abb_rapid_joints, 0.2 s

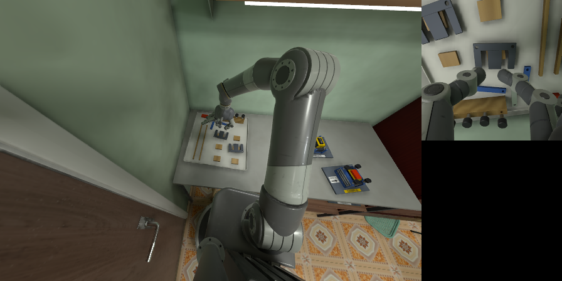R joints -7 38 23 101 -34 53 -57, 565 228 119, 0 -1 -100, 13 99 -1, 17, tips 0 -21 176, 30 125 156, 0 19 178, -30 119 162. Torso joints 830. Base. Camera 7 174 835, 52 12 -85, 24 -97 0
MoveAbsJ [-7.0,37.9,22.7,101.1,-33.9,52.9,-57.0], vmax, fine, tool0;
g_MoveTo 17.2;
Set_thumb [0.0,-21.3,175.9];
Set_index [30.3,125.3,156.3];
Set_middle [0.0,19.2,178.2];
Set_ring [-30.3,118.9,162.0];
Set_torso [829.8];
Set_base [0.0,0.0,0.0];

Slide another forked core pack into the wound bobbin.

MoveAbsJ [-7.8,40.4,23.0,100.6,-34.8,50.9,-58.5], vmax, fine, tool0;
g_MoveTo 17.8;
Set_thumb [0.0,-21.7,176.0];
Set_index [30.3,124.3,157.3];
Set_middle [0.0,19.5,178.4];
Set_ring [-30.3,124.5,156.4];
Set_base [0.1,0.0,0.0];
